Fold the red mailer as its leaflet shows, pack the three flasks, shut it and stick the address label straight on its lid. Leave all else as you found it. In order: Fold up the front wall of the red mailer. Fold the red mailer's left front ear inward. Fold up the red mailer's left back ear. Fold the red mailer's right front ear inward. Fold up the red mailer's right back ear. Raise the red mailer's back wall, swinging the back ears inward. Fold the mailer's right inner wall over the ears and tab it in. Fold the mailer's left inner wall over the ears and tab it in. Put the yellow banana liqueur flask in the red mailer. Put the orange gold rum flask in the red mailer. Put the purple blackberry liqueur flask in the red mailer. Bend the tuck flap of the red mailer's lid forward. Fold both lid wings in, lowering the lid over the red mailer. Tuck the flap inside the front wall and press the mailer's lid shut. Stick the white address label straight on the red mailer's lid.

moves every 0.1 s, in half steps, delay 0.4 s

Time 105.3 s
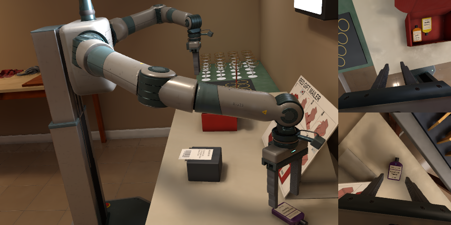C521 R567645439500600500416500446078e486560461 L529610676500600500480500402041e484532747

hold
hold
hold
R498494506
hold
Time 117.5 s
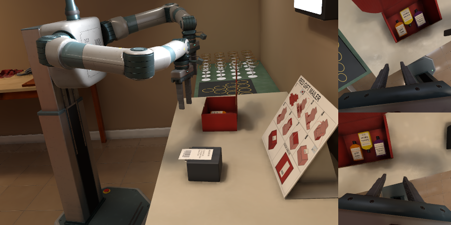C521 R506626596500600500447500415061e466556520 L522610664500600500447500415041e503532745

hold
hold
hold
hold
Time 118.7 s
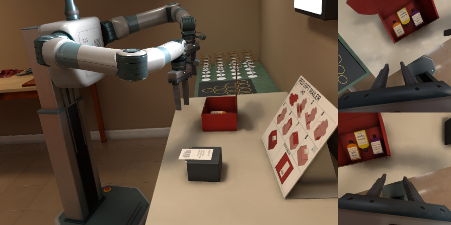C521 R505626595500600500446500416061e464556520 L522610663500600500446500416041e504532745

R541460471502452496500 L611426465492536496500e521474447
R541460473502452496500 L611428465492538496500
R541460473502452496500 L615434467492538496500
R539462473502452496500 L619444469492538494500
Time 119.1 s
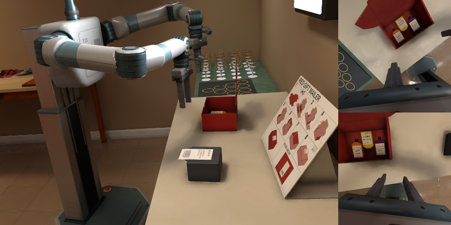C521 R510622591501600501464501407061e463553519 L536601659501600497434499425000e506530741

R539460473502452496500 L625456473492536494500
R541460473502452496500 L627466475494536494500
R541460473502454496500 L627474473492538494500e530504397
R539460473502454496500 L623478465492540494500e529504377
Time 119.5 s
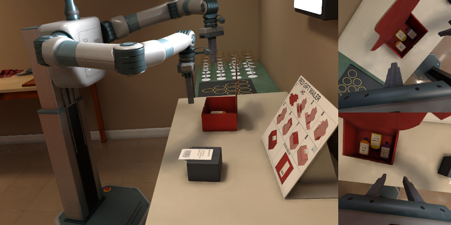C521 R517615587503600503491503400061e463549518 L555590653501600492419496441000e509526731

R539460473502452496500 L601482448492540494500
R539460473502452496500 L570486426492540492500
R539460473502452496500 L530490399494540492500
R539462475502452496500 L499494382494540492500
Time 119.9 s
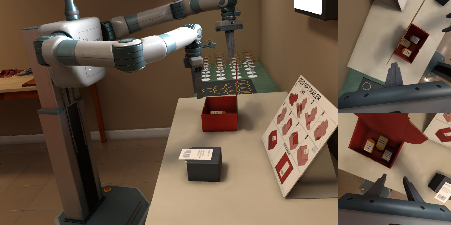C521 R524609583503600505518504402061e463546518 L576586649500599487409495460000e514527716

R541464475502452496500e510480518 L477496369494538494500
R543468477502452496500 L465498365492538494500e498506400
R546472479502452496500 L459500365492538496500e494504396
R548476481502452494500 L455502367492536496500
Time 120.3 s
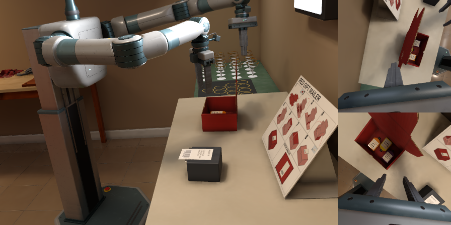C521 R532603578504600507545505411061e464543519 L585584635499599483402496482000e517528696

R548482483502452494500 L453508369492536496500
R552486483502454496500 L453510375492534496500
R554490485502454496500 L466506411494524496500
R556494489502452496500 L479504452496514498500
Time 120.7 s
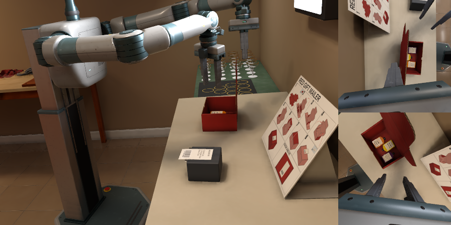C521 R539598575503599510568505426061e466540522 L580584612497598479400498504000e516528681

R558496491502452494500
R558498493502452494500
R560500493502452494500 L496498504500500500500
R556500491502454496500
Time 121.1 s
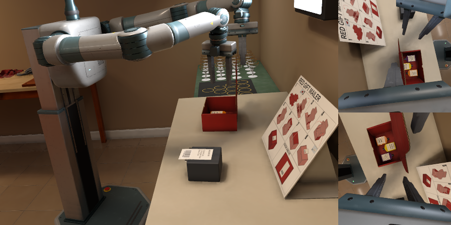C521 R549597571502599512585505447061e469539529 L574586595495597477402500520000e514530669

R538500493500468496500
hold
hold
hold
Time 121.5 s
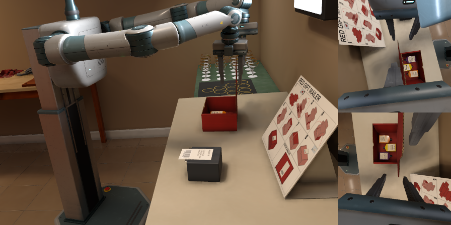C521 R559597570501599514596504473061e475539542 L574586595495597476402500520000e514530669

hold
hold
hold
hold
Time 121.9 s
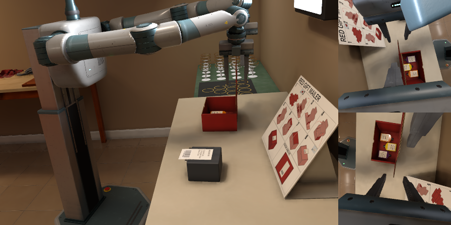C521 R561597570501599514598502480061e477539546 L574586595495597476402500520000e514530669

hold
R494496502 L494498500
R494496504 L492498500
hold
hold
R494498502
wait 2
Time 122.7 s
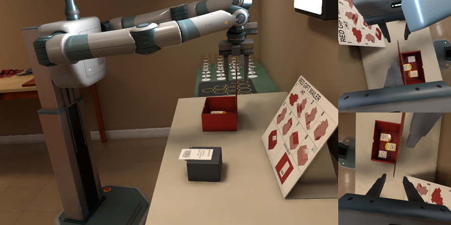C521 R561597570501599514598502480061e477539546 L574586595495597477402500520000e514530669

R496528506500500500479
R496558512
R496582516 L496498502
R496586516
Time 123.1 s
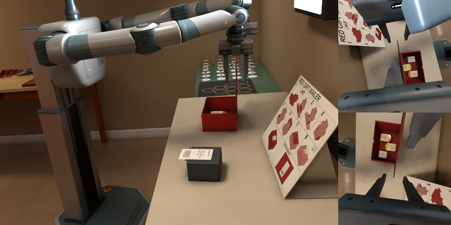C521 R561597570501599514598502480061e476539546 L573586595495597476402500520000e514530669

R496560512
R496532508
hold
R494500502500500500460
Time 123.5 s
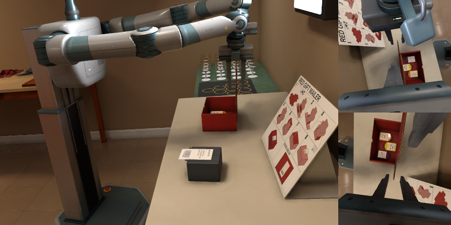C521 R561606572501599514598502479040e477545546 L573586595495597476402500520000e514530669

hold
R496498500
hold
L492498502
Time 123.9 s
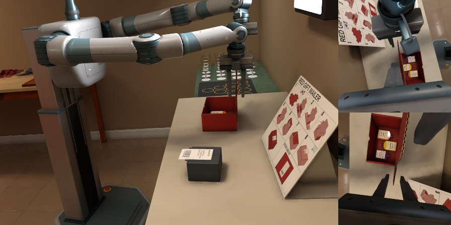C521 R562612573501599514598502480040e477548546 L573586595495597476402500520000e514530669

L472494509
L448490517e509490562
L430500522
L424514522
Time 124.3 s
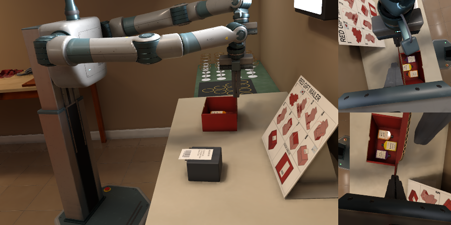C521 R561612573500599514598503480002e477548547 L573586595495597476402500520000e514530669

L428534518
L438548515
L456554511
L470554509
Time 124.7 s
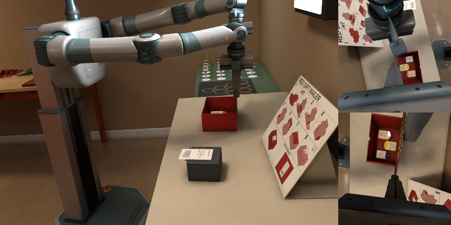C521 R562612573501599514598502480002e477548546 L566585597496597476402501520000e516529682

L484540506
L492520504
L508482502
L524450505
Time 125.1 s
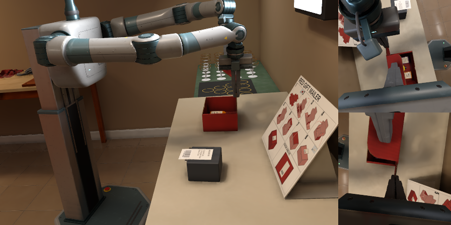C521 R562612573501599514598501480002e477548546 L557592599496597476402501520000e517533690

L545434535504500500500e494466484
L558440575506500500500e496466504
L561456611506500500500
L555474631506500500500
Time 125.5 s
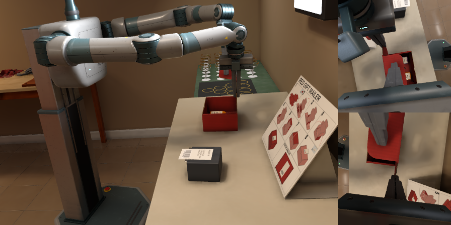C521 R562612573501599514598502480002e477548547 L557594600495597476402500520000e517533689

L547490639506500500500
L541502643508500500500e498504568
L537514643508500500500e496506568
L535524641508500500536
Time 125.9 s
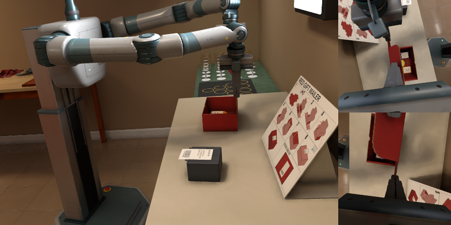C521 R562612573501599514598502479002e477548547 L566585612495598479402499520000e517528695

L529548627508500500500
L525574609508500500500
L516594578
L507600548506500500500e502548514
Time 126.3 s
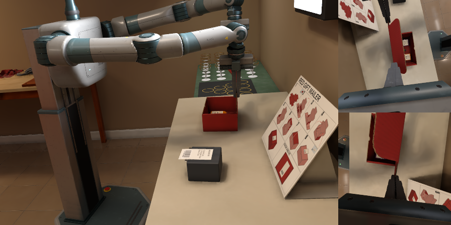C521 R562612573501599514598502479002e477548547 L574586635495598482402499520000e516529708

L500598518
L494586502
L494558494
L494530494
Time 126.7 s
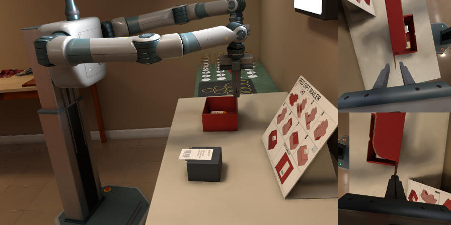C521 R562612573501599514598502479002e477548547 L578598652495599486402498520036e515536716

hold
L496500498500500500464
hold
hold
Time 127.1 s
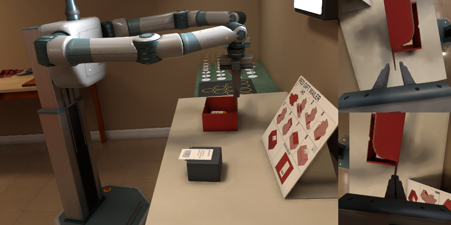C521 R562612573501599514598502480002e477548547 L578611654494599487402497520036e515542717

hold
hold
hold
hold
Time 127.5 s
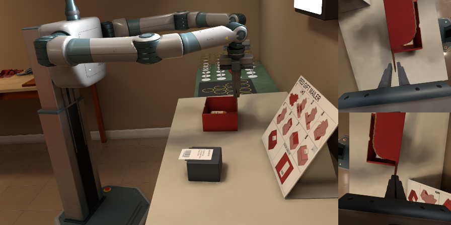C521 R562612573501599514598502479002e477548547 L578612653494599487402497520002e515542716

hold
R494498498 L498496496
hold
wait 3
R488498500500514500500e496498492 L488496498500484500500
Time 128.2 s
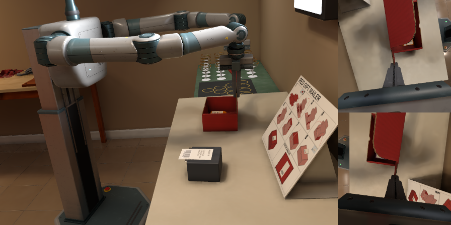C521 R562612573500599514598502479002e477548547 L578612653495599487402497520002e515542716

R480498502500530500500 L480496498500470498500
R474498505500542498500 L474496499500458498500
R472498507500546498500 L472496499500454498500
R472498509500548498500 L472496497500452498500e495492522
R472498511500548498500 L472496497500452498500
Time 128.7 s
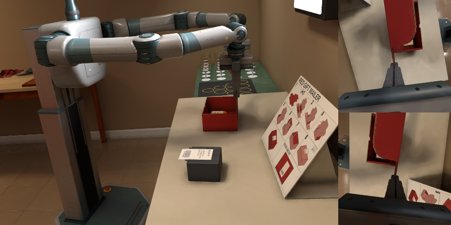C521 R561612573501599514597502476002e476547544 L578612653495599487401498516002e515542718

R474500515500548498500 L472498497500452498500
R474500515502548498500 L470498495498452498500
R474500517502548496500 L470498493498452496500
R474500517502548496500 L472498491498452496500
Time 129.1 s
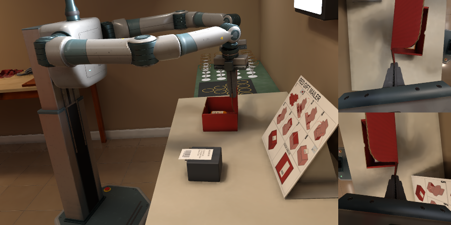C521 R557612574506599512587501451002e472548535 L574612653501599487400499490002e513541724

R476500519502548496500e490502484 L472498491498452496500
R478500519502546496500e494500490 L472500489496452496500
R478502521502546494500e496500492 L472500489496454494500
R478504521502546492500e496506492 L472502487496454494500
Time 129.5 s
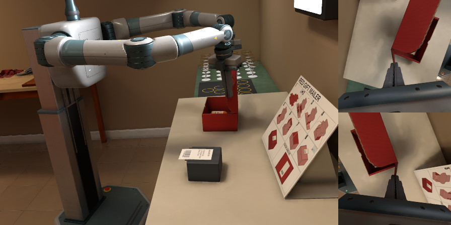C521 R554612576511599509571499429002e470549530 L570612652507599487407502464002e512540729

R480502520502548492500e498506496 L474500485496454494500
R483504522502548492500e498506500 L476502483494452494500
R483504522504546490500e502508502 L476502483494454492500
R485504522504546490500e502508504 L476502483494454492500
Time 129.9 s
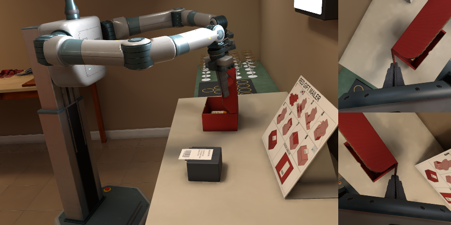C521 R550613580518598505546496411002e468548527 L565613651514598488422504437002e511538731

R485506524504546488500e500510502 L476504483492454492500
R487504524506546488500e504512508 L478504481492454492500
R487506524506544488500e506514512 L480504480490454490500
R489508524506544488500e504514510 L480506480490454490500
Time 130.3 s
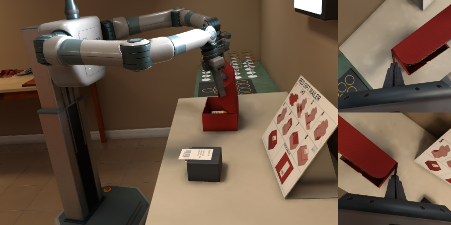C521 R548613583523597501523496403002e468549526 L562613648521597490440505420002e511538732

R489508522506544486500 L480506480490456490500e506506486
R486510520506540484500 L480508482490460488500
R482518516503528474500 L476514491489472478500
R476526511497516464500 L472524497489484466500
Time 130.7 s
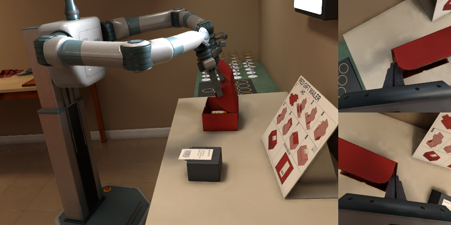C521 R546614587530595496497497400002e468550527 L559615646529595491463503407002e511539731

R470532507493506458500 L470530503491494458500
R470536505491502456500 L470534505491498456500
R472538505491500454500 L472536503491500454500
R474540503491500454500 L476538503491500454500e494566506
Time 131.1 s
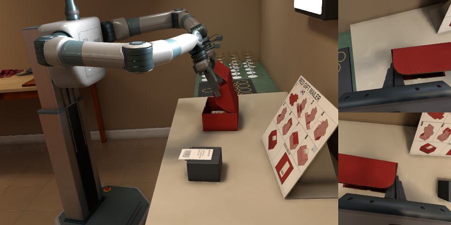C521 R545617591539591491476501403002e468553527 L556617643540591492483499401002e511542731

R478542505493500454500 L478538503491500454500e494572498
R480540504493500456500 L480536500491500458500e494572494
R484530502495500468500 L486524500493500470500e496552490
L492512498e498530494
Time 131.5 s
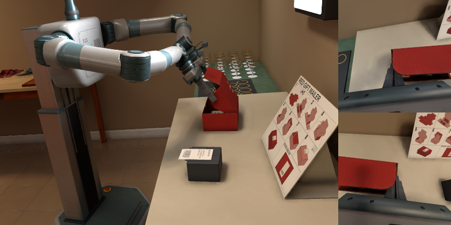C521 R540623592561578486475502403002e465562524 L551623644562577488484497401002e509552735

hold
hold
hold
hold
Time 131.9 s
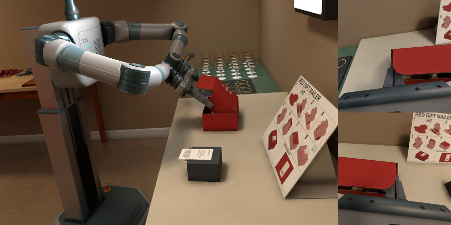C521 R538628592577561483475504403002e463571524 L549629645578561484483496402002e508561735

hold
L498498498500498500512
hold
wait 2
L486486502502502500500
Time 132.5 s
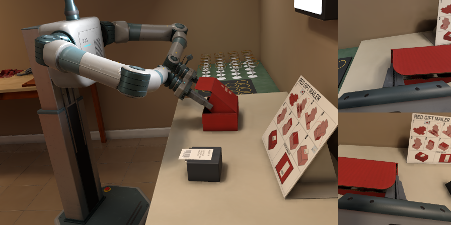C521 R538629592578560483475504403002e463571524 L549629644578560484483496402002e508562735

L466468509502504500500
L461454531
L469454563e472466573
L486450574506506502500e464452583
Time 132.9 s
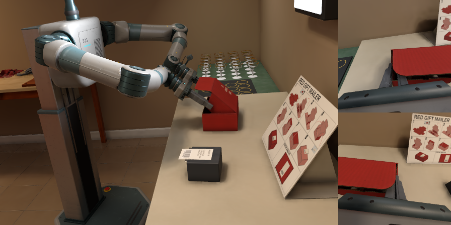C521 R538629592578560482475504403002e463572524 L549629644579560485484496401014e508562734

L497438556516516504500e470432571
Re498504500 L501424538526524505500e477418551
Re500502502 L503412524532526505500e483410534
L498412504532532505500e487410522
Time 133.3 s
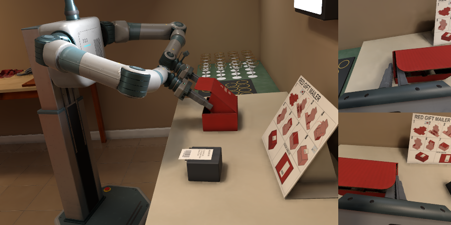C521 R537629594579560485478504403002e463571524 L544623650578560483481496402016e505557743

L498418494532532505500
L498428484532534507540
L495438472534534507540
L495452456534534507540
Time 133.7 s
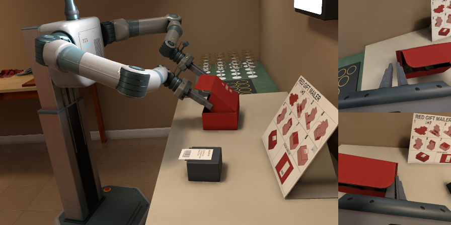C521 R537629593578560483476504403002e463572524 L544611656573565480467509406014e501543751

L493468440534534507500
L492482428532534507500e532444419
L490492418532534507500e536448407
L490496414532534505500e536454399
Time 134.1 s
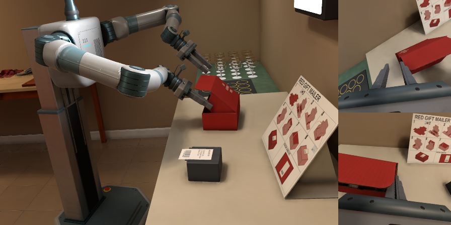C521 R537629593578560483476503403002e463572524 L544599653567571479449524417054e502530748

L490498412532534505500e532456393
L490500412532536507500
L490500412532536507500
L490498412532534507500
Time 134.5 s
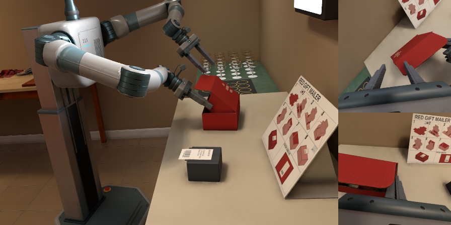C521 R537629593578560483476504403002e463572524 L543596642560578481433536435065e507522734

L488500412532534507500
L488510426526528505500
L487530454516518504500
R498498498502500502512 L488536482
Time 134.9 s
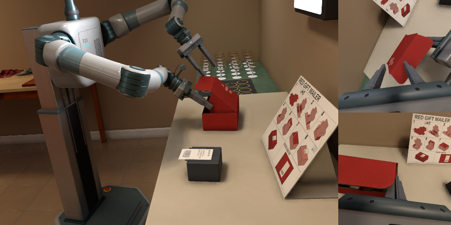C521 R537629592578560483476503403002e463572524 L542597627553583485421543457065e511515716

R498498500 L492528498
hold
R498500500500500500500 L496502500
hold
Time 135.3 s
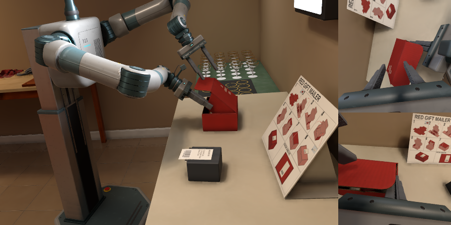C521 R537629592578560483476504403002e463572524 L540600616549587489414545475065e513515704

hold
hold
L498498500
R484486502500502500500
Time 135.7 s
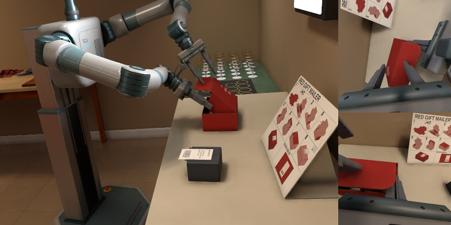C521 R537629592578560483476504403002e463571524 L539602617549587489414545476065e513516704

R462468507e504484500
R452462501506502498500
R458474487514500496500
R471492471522498495500
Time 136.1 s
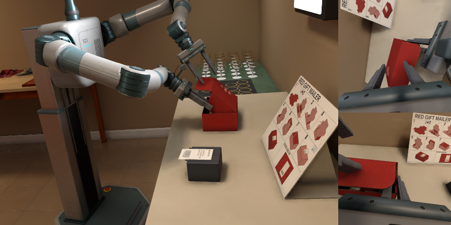C521 R537629592578560483476504403014e463572524 L539602616548587489414545476065e513516704

R479502462528494493500
R485518466524494493500
R492544480516496496500e457532463
R496560494e478536491
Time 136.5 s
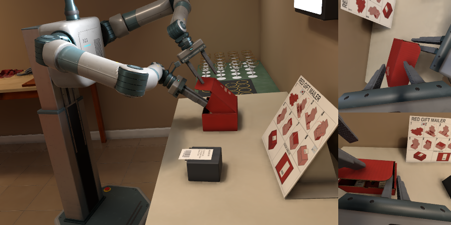C521 R530625591579560486476510403014e459571518 L539602616549587489414545476065e513516704

R498560502
R498546502
hold
hold
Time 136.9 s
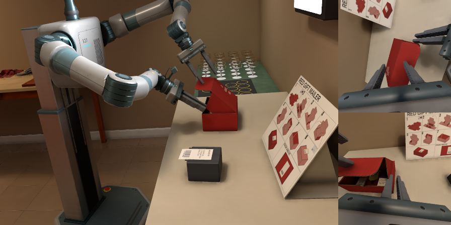C521 R529630587581559495479521405014e451575510 L539602616549587489414545476065e513516704

hold
R498512502
hold
hold
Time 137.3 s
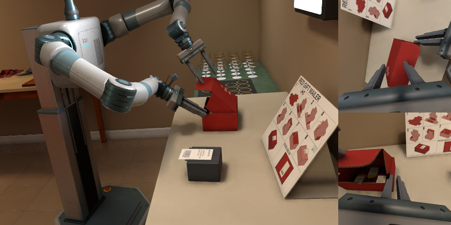C521 R529635587581558495479522405014e450579511 L539602616549587489414545476065e513516704

hold
hold
L502500502
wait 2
L502500502
hold
